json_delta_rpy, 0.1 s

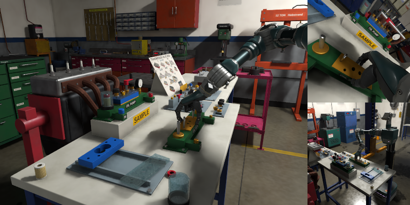R 505 -203 53, 2 0 -100, 100 2 2, 54, tips 15 11 125, 24 81 126, 7 81 125, -10 43 56, -22 42 51. Base. Camera 268 651 392, 41 -87 -28, -91 -42 -1

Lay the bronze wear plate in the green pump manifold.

{"arm": {"position": {"x": 0.0, "y": -0.1, "z": 1.7}, "grip": 0.60, "thumb": {"thumb_x": 0.0, "thumb_y": -1.2, "thumb_z": 0.0}, "index": {"index_x": 0.1, "index_y": 2.1, "index_z": 0.1}, "middle": {"middle_x": 0.0, "middle_y": 2.3, "middle_z": 0.2}}}
